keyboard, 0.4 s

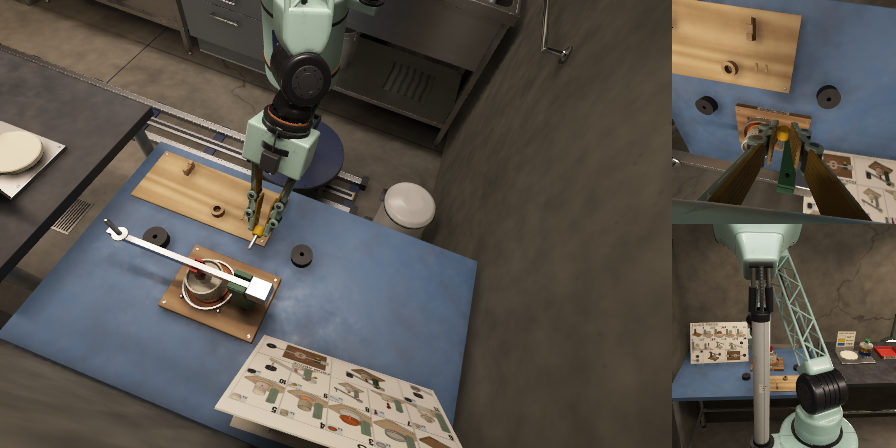R -81 677 351, -21 91 -37, 94 8 -34, 22. Camera 830, 12 88 46, 99 -13 0

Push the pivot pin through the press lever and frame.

> d6 r17 s43 j1 x10
